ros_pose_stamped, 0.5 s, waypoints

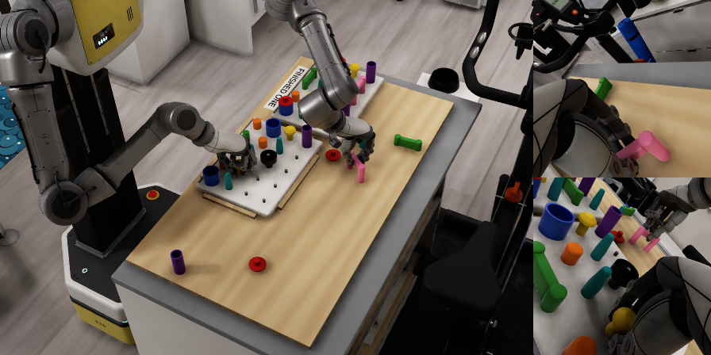R 488 -30 874, 9 3 -100, 85 52 9, 9, tips 17 38 133, 26 66 135, 6 61 133, -11 47 60. L 748 130 887, 0 0 -100, -59 -80 0, 9, tips 16 -35 134, 25 -61 136, 7 -60 135, -11 -47 60. Base. Camera 1244 -1077 2190, -37 58 -72, 87 50 -5
right_pose: {position: {x: 0.4881, y: -0.0304, z: 0.8742}, orientation: {x: 0.487, y: 0.872, z: 0.034, w: 0.034}}
right_gripper: {position: 0.0091}
right_thumb: {thumb_x: 0.0166, thumb_y: 0.0378, thumb_z: 0.1325}
right_index: {index_x: 0.0258, index_y: 0.0656, index_z: 0.1353}
right_middle: {middle_x: 0.0063, middle_y: 0.0608, middle_z: 0.1332}
right_ring: {ring_x: -0.0107, ring_y: 0.0470, ring_z: 0.0600}
left_pose: {position: {x: 0.7481, y: 0.1300, z: 0.8865}, orientation: {x: -0.950, y: 0.313, z: 0.002, w: 0.000}}
left_gripper: {position: 0.0093}
left_thumb: {thumb_x: 0.0160, thumb_y: -0.0349, thumb_z: 0.1340}
left_index: {index_x: 0.0252, index_y: -0.0606, index_z: 0.1356}
left_middle: {middle_x: 0.0067, middle_y: -0.0602, middle_z: 0.1352}
left_ring: {ring_x: -0.0108, ring_y: -0.0467, ring_z: 0.0603}
base: {forward: 0.0000, left: 0.0000, turn_left: 0.000}

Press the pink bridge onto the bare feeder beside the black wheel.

right_pose: {position: {x: 0.4873, y: -0.0302, z: 0.8874}, orientation: {x: 0.487, y: 0.872, z: 0.034, w: 0.034}}
right_gripper: {position: 0.0000}
right_thumb: {thumb_x: 0.0185, thumb_y: 0.0487, thumb_z: 0.1299}
right_index: {index_x: 0.0242, index_y: 0.0561, index_z: 0.1325}
right_middle: {middle_x: 0.0063, middle_y: 0.0563, middle_z: 0.1317}
right_ring: {ring_x: -0.0107, ring_y: 0.0470, ring_z: 0.0599}
left_pose: {position: {x: 0.7476, y: 0.1299, z: 0.8870}, orientation: {x: -0.950, y: 0.313, z: 0.002, w: 0.000}}
left_gripper: {position: 0.0000}
left_thumb: {thumb_x: 0.0155, thumb_y: -0.0489, thumb_z: 0.1300}
left_index: {index_x: 0.0238, index_y: -0.0533, index_z: 0.1330}
left_middle: {middle_x: 0.0067, middle_y: -0.0542, middle_z: 0.1332}
left_ring: {ring_x: -0.0108, ring_y: -0.0460, ring_z: 0.0606}
base: {forward: 0.0000, left: 0.0001, turn_left: 0.000}
